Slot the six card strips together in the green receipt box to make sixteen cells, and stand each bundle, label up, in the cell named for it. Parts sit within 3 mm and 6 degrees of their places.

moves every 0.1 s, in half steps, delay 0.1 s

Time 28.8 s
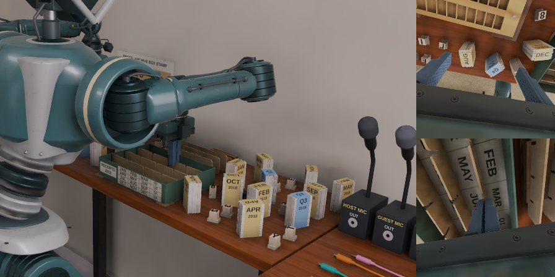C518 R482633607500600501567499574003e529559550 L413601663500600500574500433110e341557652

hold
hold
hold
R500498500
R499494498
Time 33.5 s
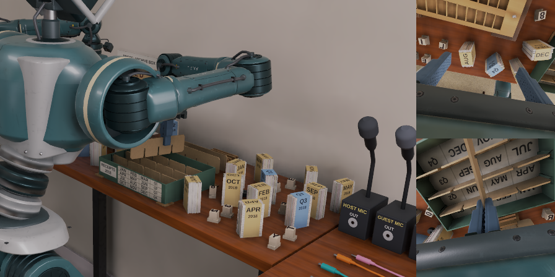C518 R475619606496600496429500571002e527557552 L413601663500600500574500433110e341557652

hold
hold
hold
R501512502
R500522500
R500524500
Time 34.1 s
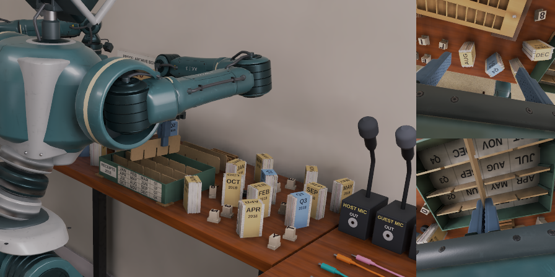C518 R474620606496600496426500567002e527557552 L413601663500600500574500433110e341557652

R500518500
R502512503
R505508506
R504510505
R501512502
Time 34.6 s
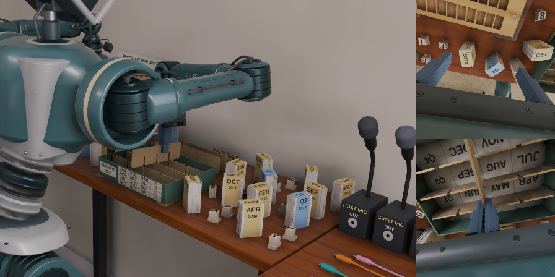C518 R475624606496600496426500567002e527560553 L413601663500600500574500433110e341557652

R500516500502500499500
R499518498503500498500
R499514498
hold
hold
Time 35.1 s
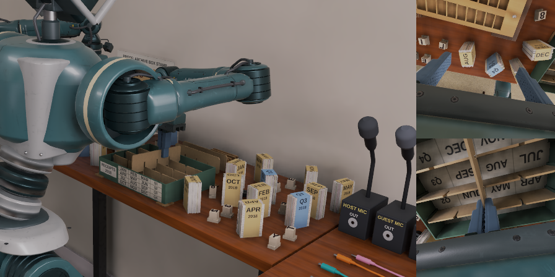C518 R475628606498600497426500567002e527561553 L413601663500600500574500433110e341557652

R499512498505500496500
R498524497508500494500
R498530497
R499532498
R500532500500500500500
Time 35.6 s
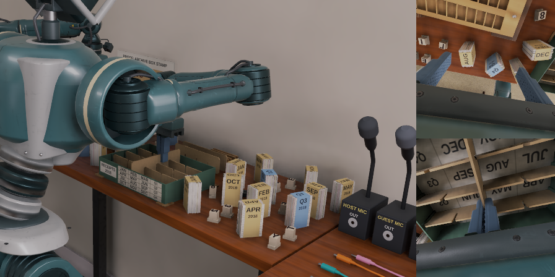C518 R474632606500600501426500567002e527563553 L413601663500600500574500433110e341557652

R500528500
R500516500
hold
hold
R500504500500500500520
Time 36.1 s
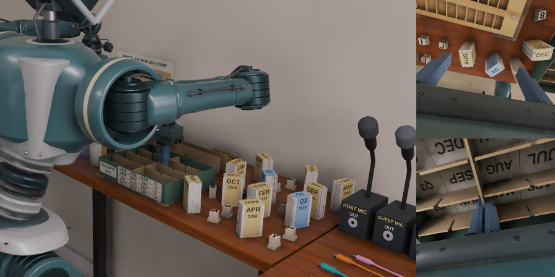C518 R474636606500600501426500567002e527565553 L413601663500600500574500433110e341557652

hold
hold
hold
hold
hold
R500494500
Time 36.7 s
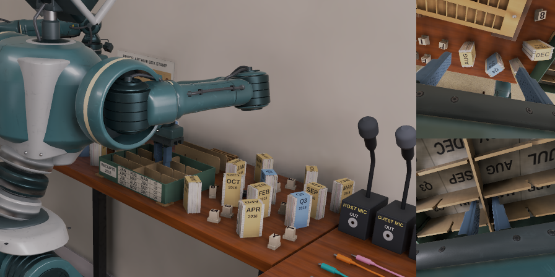C518 R474637606500600501426500567022e527565553 L413601663500600500574500433110e341557652

R500484500
R500470500
R500458500
R505454504500512500500
R514456509500532500500
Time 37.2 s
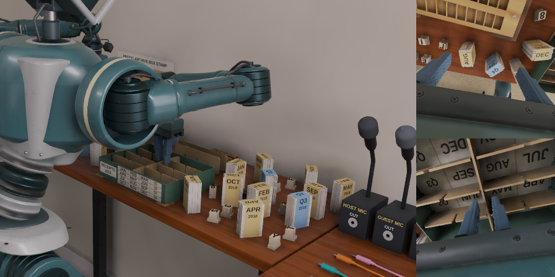C518 R474630606500600501426500568022e527562553 L413601663500600500574500433110e341557652

R525466517500556500500
R531484522500574500500
R535496524500584500500
R538498524500588500500
R537498523500586500500e502490496
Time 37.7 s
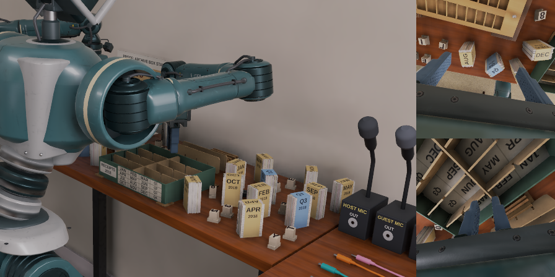C518 R482624611501600501477499597022e528559551 L413601663500600500574500433110e341557652

R535498524500586500500
R536498526500586500500
R535498524500584500500
R531498522500574500500
R522498516502554499500
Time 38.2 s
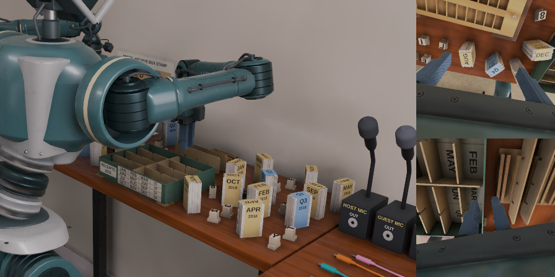C518 R491624617501600500551499586022e528558551 L413601663500600500574500433110e341557652

R513500508502532499500
hold
hold
hold
R519502526
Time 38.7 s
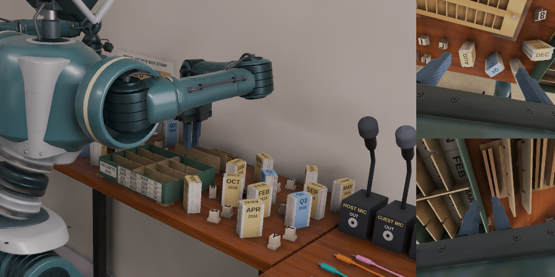C518 R494624618501600501567499574022e528558551 L413601663500600500574500433110e341557652

R537508547
R540520550
R530532537500500500500
R518542521
R509546508
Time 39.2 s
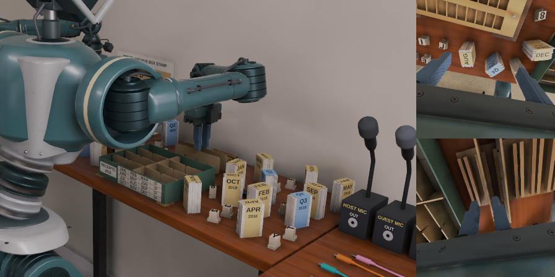C518 R502628628501600500567499574022e524561556 L413601663500600500574500433110e341557652

R501540502
R501528502500500500478
R500514500
R500504500
hold
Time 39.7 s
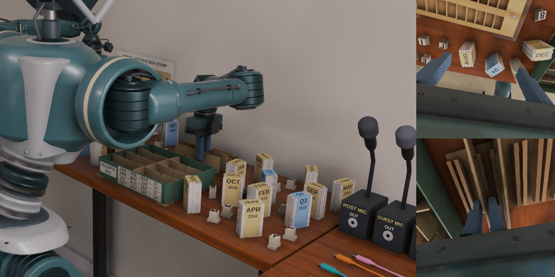C518 R502636628501600500567499574008e524566557 L413601663500600500574500433110e341557652

hold
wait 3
R500498500
R500484500
R500466500
R500444500
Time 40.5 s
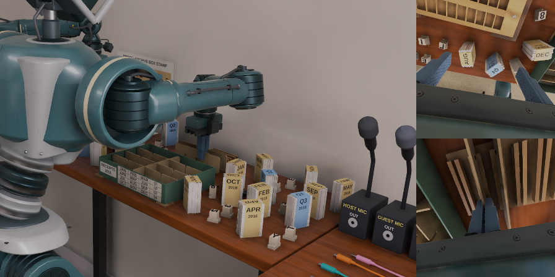C518 R502634628501600500567499574002e524564557 L413601663500600500574500433110e341557652

R496430498500496500500
R484428495498482501500
R468438491498464501500
R449464485498446501500
R440490482500432503500
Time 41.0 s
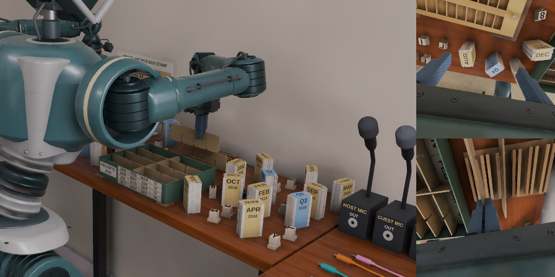C518 R498617627501600500553500585002e524557556 L413601663500600500574500433110e341557652

R435504479498426504500
R436506480498426504500e489500513
R433506480498426504500
R434504481498426504500
R433504480499424506500
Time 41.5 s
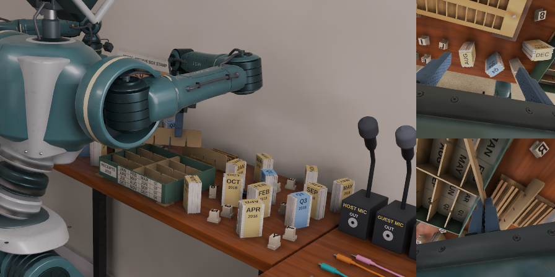C518 R482618623499600498496501600002e522557559 L413600663500600500574500433110e341556652

R435504479499424506500
R439504481501430504500
R444504484501436504500
R457504489501452504500
R474502492500470503500
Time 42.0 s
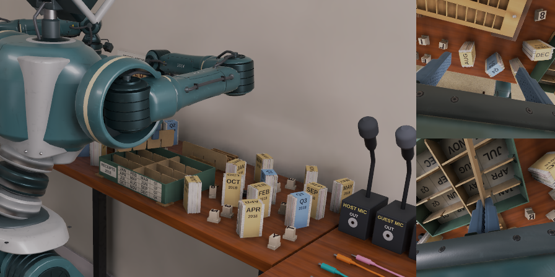C518 R465619618496600496436500577002e518559563 L413601663500600500574500433110e341556652

R488500497498486501500
R496500498500496500500
R500500500
hold
R501502502
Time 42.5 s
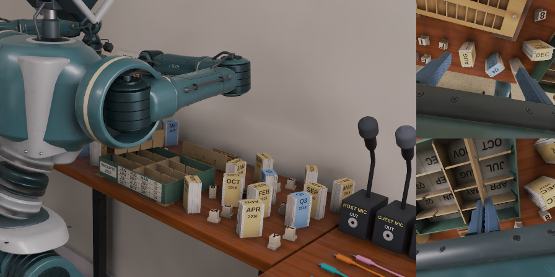C518 R462619617496600496426500567002e516560565 L413601663500600500574500433110e341556652

R501512502
R502522499
R502522499
R500518500
R502512503
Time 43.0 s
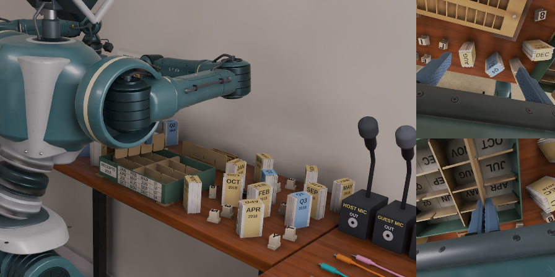C518 R462622617496600496426500567002e516561565 L413601663500600500574500433110e341556652

R504510505
R504510505
R501512502
R500516500502500499500
R499520498503500498500
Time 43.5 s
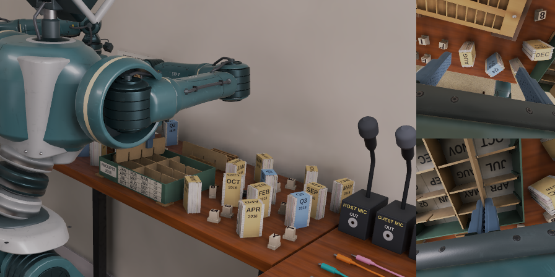C518 R463625617496600496426500567002e516563565 L413601663500600500574500433110e341556652

hold
hold
hold
R499512498505500496500
R498522497507500492500
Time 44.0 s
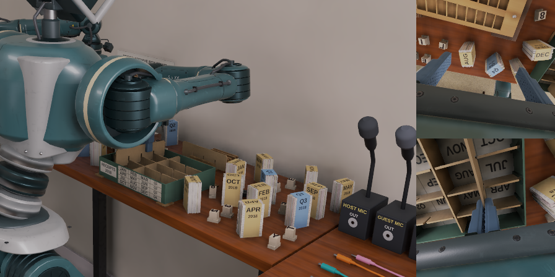C518 R462628617497600497426500567002e516564565 L413601663500600500574500433110e341556652

R498530497505500494500
R499532498
R500532500
R500528500
hold
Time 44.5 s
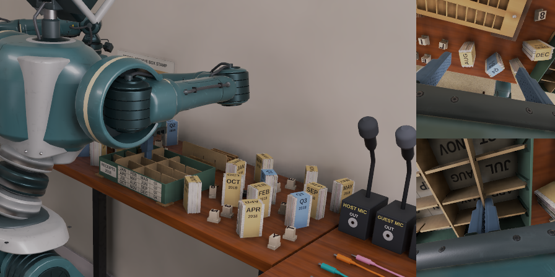C518 R462635617501600501426500567002e516567565 L413601663500600500574500433110e341556652

R499506498
hold
hold
R500500500
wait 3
R500500500500500500520
hold
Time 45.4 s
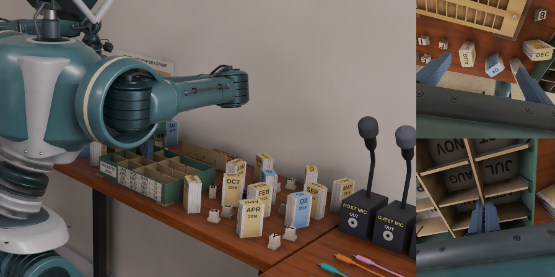C518 R462636617501600501426500567003e516567565 L413601663500600500574500433110e341556652

hold
hold
hold
hold
R500496500
R500490500
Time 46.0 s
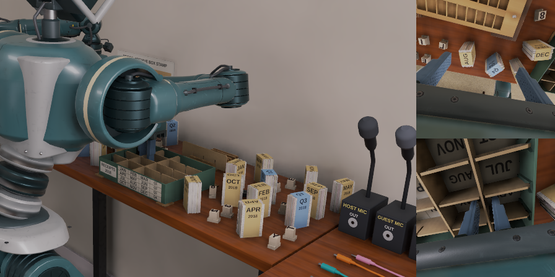C518 R462636617501600501426500567022e516567565 L413601663500600500574500433110e341556652

R499478498
R499464498
R506456501500506500500
R518456504500520500500
R535464507500540500500
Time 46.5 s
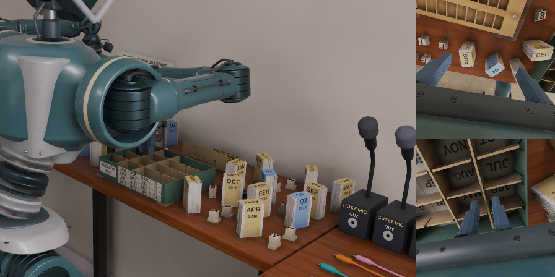C518 R463628617501600501428500570022e516564565 L413601663500600500574500433110e341556652

R547480510500558500500
R557492513500570500500
R561500512500574500500
R562500514500576500500
R562498514500576500500
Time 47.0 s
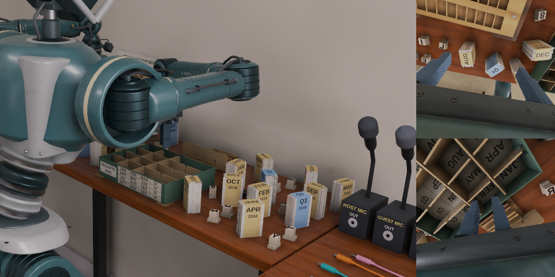C518 R476624620501600501477499597022e521561560 L413601663500600500574500433110e341556652

R562498514500576500500
R559498513500576500500
R558498512500574500500
R557498513502570499500
R551498512502560499500
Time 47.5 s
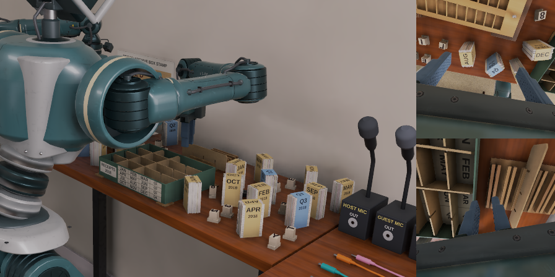C518 R492624623501600500544499590022e525561556 L413601663500600500574500433110e341556652

R536498508500544500500
R521500505500526500500
hold
hold
hold
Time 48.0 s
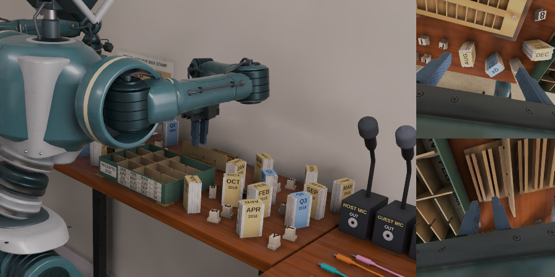C518 R499624624501600501567499574022e526561554 L413601663500600500574500433110e341556652

R519504523500500500500
R538508544
R541520549
R530530537
R519542523
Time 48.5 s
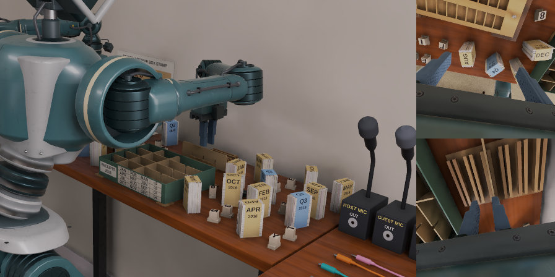C518 R506626632501600500567499574022e523563558 L413601663500600500574500433110e341556652

R508546511
R502540503
R500528500500500500478
R500514500
hold
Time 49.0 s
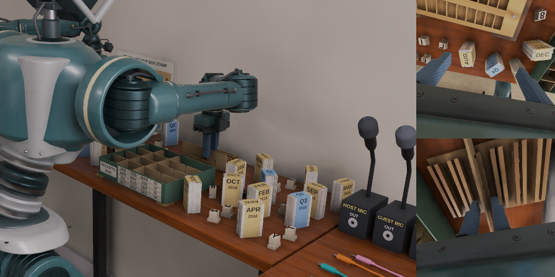C518 R508636634501600500567499574016e521569560 L413601663500600500574500433110e341556652

hold
hold
hold
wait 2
R500496500 L500502497500500500460
R500484500 L505506486500494500460
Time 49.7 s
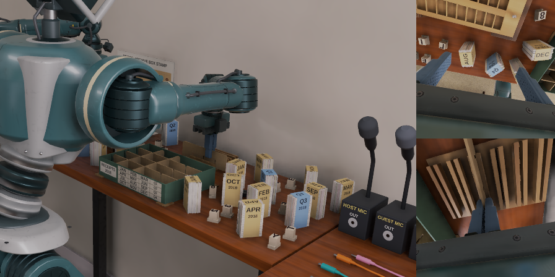C518 R508636634501600500567499574002e521569560 L413601663500600500574500433110e341556652

R500466500 L511514472500488500460
R500444500 L521526445500476500460
R498430497500498500500 L531538420500464500460
R491428484500482500500 L538550403500452500466
R483438467498464501500 L540556396502446499500
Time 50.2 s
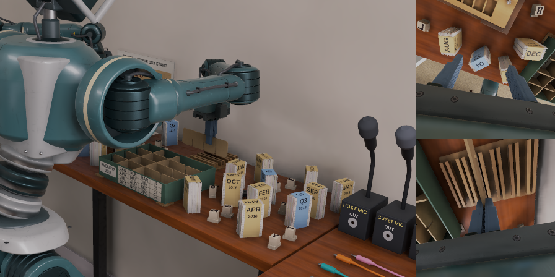C518 R507624633501600501566499575002e521564560 L418607650500600500587500450069e343557653

R476464451498446501500 L536554407502448499500e554492522
R469490438497432502500 L528548427500456500500
R467504435498426504500 L518532454500468500500
R466506433496424505500e526496461 L509520476499480498500
R466504433498424504500 L504508492
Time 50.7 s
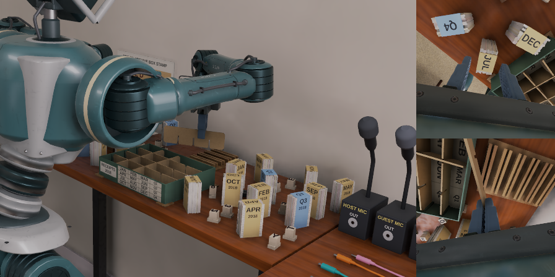C518 R499618618499600499510501600002e529559549 L425619630500600500599500486049e356556658

R466504433498424504500 L500504497500498500500
R466504433498424504500
R467506435499426506500
R468504437499430506500
R471504444498436504500
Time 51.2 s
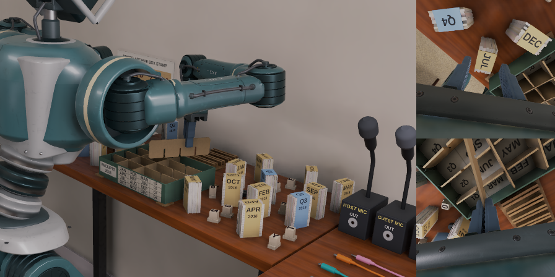C518 R491619602497600497451501587002e533560542 L425619630500600500599500487049e357556658

R479502458500452503500
R487502475500470503500
R494502489500486503500
R498500497
hold
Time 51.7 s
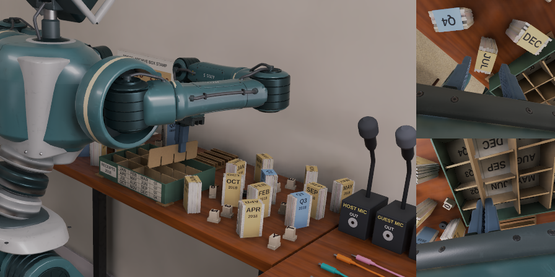C518 R487619595496600496426500567002e535561538 L425619630500600500599500487049e357556658

R500500500
R500502500
R500512500
R500522500
R500524500
R501518502
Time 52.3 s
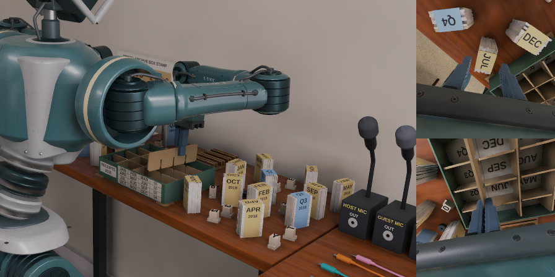C518 R487622595496600496426500567002e535562538 L425619630500600500599500487049e357556658

R502512503
R505510506
R504510505
R501512502
R499516498503500498500
